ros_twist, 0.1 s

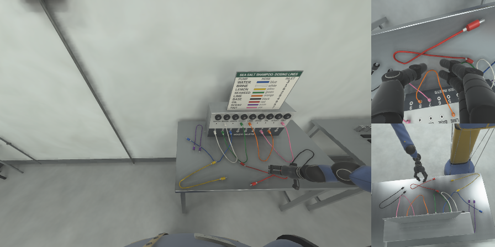R 506 -608 954, 46 2 -89, 23 96 14, 28, tips 0 -26 177, 15 25 178, -15 25 178. Base. Camera 135 -12 1747, 73 -1 -68, -1 -100 -1

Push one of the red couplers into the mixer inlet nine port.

twist: {linear: {x: -0.015, y: 0.052, z: -0.002}, angular: {x: 0.06, y: -0.17, z: 0.68}}
gripper: {position: 0.027}
thumb: {thumb_x: 0.000, thumb_y: 0.000, thumb_z: 0.000}
index: {index_x: 0.000, index_y: 0.000, index_z: 0.000}
middle: {middle_x: 0.000, middle_y: 0.000, middle_z: 0.000}
cmd_vel: {linear: {x: 0.000, y: 0.000}, angular: {z: 0.00}}
